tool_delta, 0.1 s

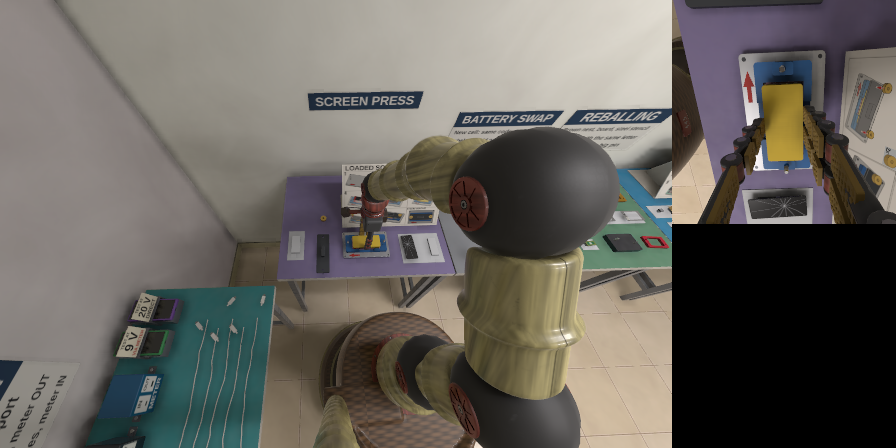R 110 744 404, 1 100 0, -4 0 100, 45. Camera 1505, 0 85 53, 100 0 0

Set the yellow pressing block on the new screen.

R500501502500500500496
